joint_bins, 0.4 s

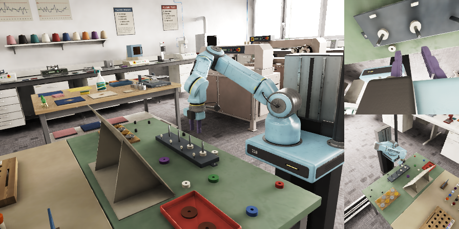R joints -101 -60 -91 126 -91 86 18, 421 -151 112, 0 -1 -100, 0 -100 1, 39. Torso joints 524. Base. Camera 995 616 481, -49 -82 -29, -85 53 -8

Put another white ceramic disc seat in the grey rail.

115 117 123 169 108 114 190 137 128 128 128 128
